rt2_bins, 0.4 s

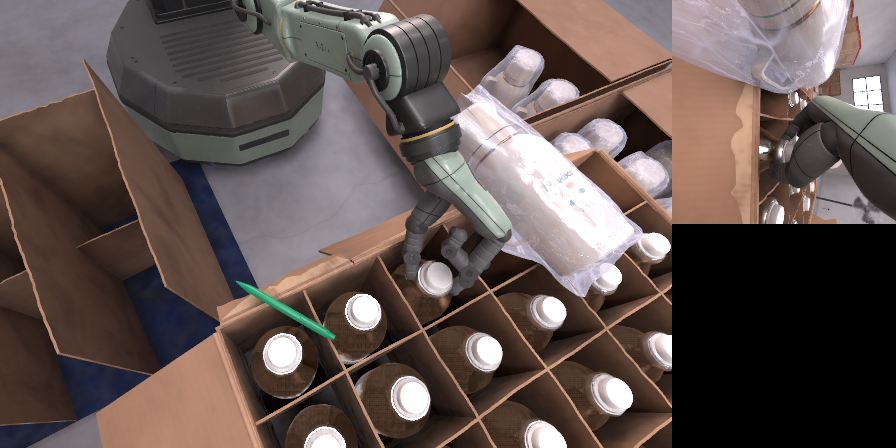R 840 39 432, 44 -45 -78, 72 69 1, 24, tips 20 25 148, 21 82 150, 8 54 75, -14 52 68. Camera 895 -181 856, -37 28 -88, 46 88 9

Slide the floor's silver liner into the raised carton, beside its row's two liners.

0 128 128 118 128 128 128 234 128 128 128 128 128 128 128 128 128 128 128 128
